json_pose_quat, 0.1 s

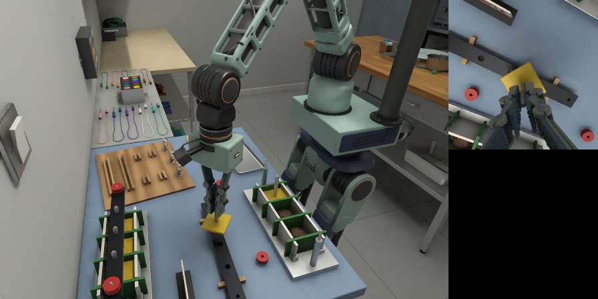R 479 268 116, 1 1 -100, 64 -77 0, 9. Base. Camera 615 760 586, -25 -81 -53, -96 30 1
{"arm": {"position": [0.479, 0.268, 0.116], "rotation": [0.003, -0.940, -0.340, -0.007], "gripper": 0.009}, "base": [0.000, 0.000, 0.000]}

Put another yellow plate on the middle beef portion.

{"arm": {"position": [0.449, 0.268, 0.122], "rotation": [0.002, -0.964, -0.265, -0.007], "gripper": 0.000}}
